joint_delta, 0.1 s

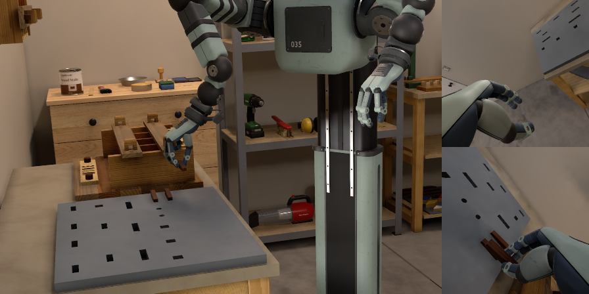R joints 109 8 31 113 59 27 49, 464 -205 108, 0 0 -100, 78 -63 0, 8, tips 13 28 104, 20 48 106, 5 49 105, -9 36 47. L joints 152 22 -25 119 -19 2 -40, 474 348 269, 0 0 -100, -98 19 0, 35, tips 13 -16 104, 20 -63 105, 5 -63 105, -8 -34 55. Torso joints 832. Base. Camera 1725 906 540, -77 -59 -23, -60 80 -5

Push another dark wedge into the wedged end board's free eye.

R578559493569457525383492t502510497i499494498m500497499r500500500 L501499501501501500501499t500500500i500500500m500501500r500500500 B500500500
